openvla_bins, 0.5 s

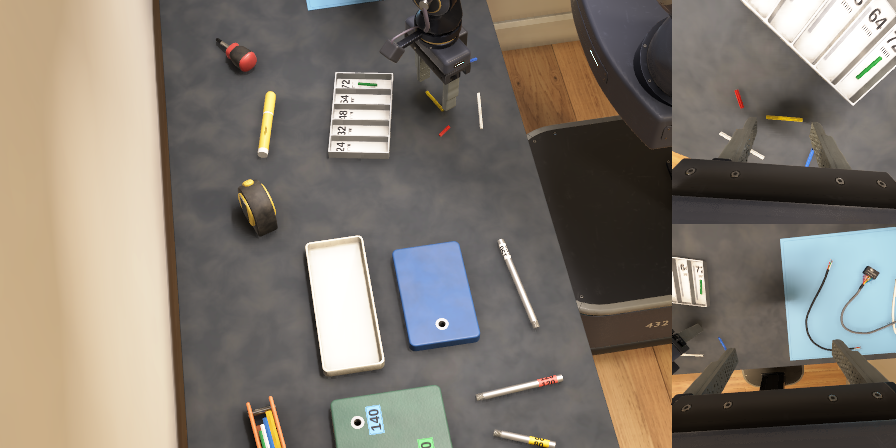R 94 -494 1688, 6 55 84, -14 -83 55, 110. L 158 -216 1699, 6 55 83, -52 -70 50, 61. Camera 1347, -6 -55 -84

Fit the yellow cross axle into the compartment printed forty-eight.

128 128 128 128 128 128 255 128 138 142 129 127 127 100
